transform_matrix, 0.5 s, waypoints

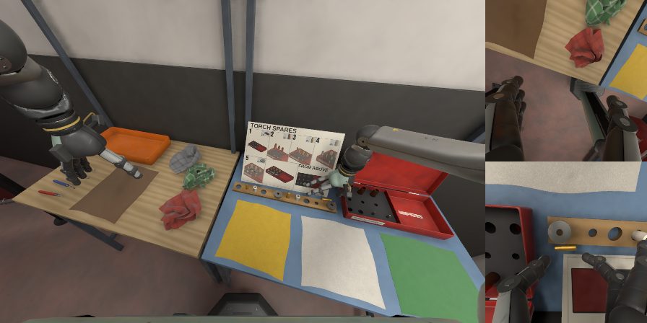R 543 -393 56, 0 2 -100, 12 99 2, 50, tips 0 -34 145, 23 102 129, 0 33 147, -23 103 129. L 421 363 335, 0 1 -100, 1 -100 -1, 126, tips 0 76 145, 23 -74 147, 0 -74 147, -23 -74 147. Base. Head 0 45. Camera 136 0 669, 70 0 -71, 0 -100 0
right matrix: -0.993 0.119 -0.004 0.543 0.119 0.993 0.018 -0.393 0.006 0.018 -1.000 0.056; gripper: 0.050; thumb: 0.000 -0.034 0.145; index: 0.023 0.102 0.129; middle: 0.000 0.033 0.147; ring: -0.023 0.103 0.129
left matrix: 1.000 0.007 0.001 0.421 0.007 -1.000 0.007 0.363 0.001 -0.007 -1.000 0.335; gripper: 0.126; thumb: 0.000 0.076 0.145; index: 0.023 -0.074 0.147; middle: 0.000 -0.074 0.147; ring: -0.023 -0.074 0.147
base: 0.000 0.000 0.000
head: 0.000 0.785

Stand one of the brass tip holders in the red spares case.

right matrix: -0.987 0.164 0.002 0.544 0.164 0.986 0.039 -0.391 0.005 0.039 -0.999 0.036; gripper: 0.051; index: 0.023 0.103 0.129
left matrix: 1.000 0.007 0.001 0.421 0.007 -1.000 0.007 0.364 0.002 -0.007 -1.000 0.334
